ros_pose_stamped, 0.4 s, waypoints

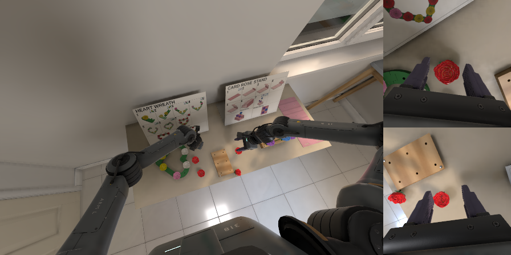R 317 -344 107, 7 29 -95, 97 -24 0, 57. L 410 -101 33, 13 -12 -98, -64 -77 0, 66. Base. Camera 214 -16 893, 35 -10 -93, -28 -96 0
right_pose: {position: {x: 0.3174, y: -0.3442, z: 0.1075}, orientation: {x: -0.777, y: -0.610, z: -0.121, w: 0.094}}
right_gripper: {position: 0.0565}
left_pose: {position: {x: 0.4099, y: -0.1011, z: 0.0332}, orientation: {x: 0.936, y: -0.340, z: 0.083, w: 0.031}}
left_gripper: {position: 0.0659}
base: {forward: 0.0000, left: 0.0000, turn_left: 0.000}

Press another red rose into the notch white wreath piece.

right_pose: {position: {x: 0.3174, y: -0.3444, z: 0.1074}, orientation: {x: -0.778, y: -0.610, z: -0.121, w: 0.094}}
left_pose: {position: {x: 0.4101, y: -0.1008, z: 0.0332}, orientation: {x: 0.936, y: -0.340, z: 0.083, w: 0.031}}
left_gripper: {position: 0.0203}
base: {forward: 0.0000, left: -0.0002, turn_left: 0.000}
